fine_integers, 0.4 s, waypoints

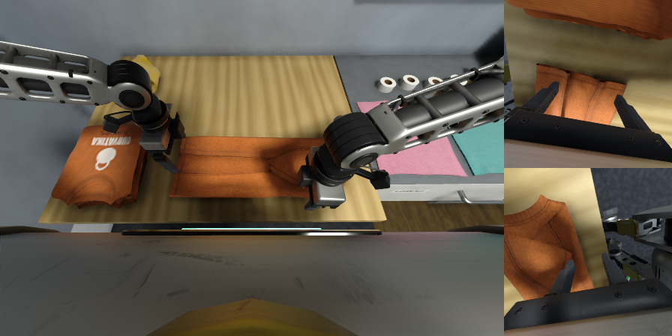R 231 -137 917, -5 1 -100, -100 5 5, 50. L 357 204 911, 0 0 -100, 100 -1 0, 103. Base. Head 0 64. Camera 102 0 1329, 44 0 -90, 0 -100 0
23109,-13740,91723,21427,-22488,-627,4998,35706,20418,91140,-22303,-22104,82,10266,0,0,0,-14,11184

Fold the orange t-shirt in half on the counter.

23379,-13383,91738,21594,-22330,-616,4999,36428,19747,91151,-22581,-21816,69,10266,-372,-1,328,-13,11179
